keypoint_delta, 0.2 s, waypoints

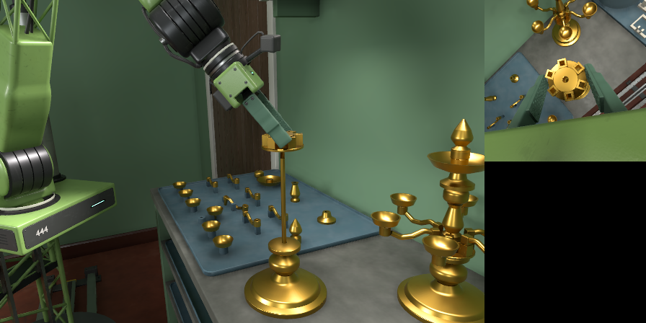R 65 120 603, 61 79 -8, -14 0 -99, 63. Base. Camera 1170, -1 25 97, 100 5 0

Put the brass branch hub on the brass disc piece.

R500513500499499488502499511 B500500500
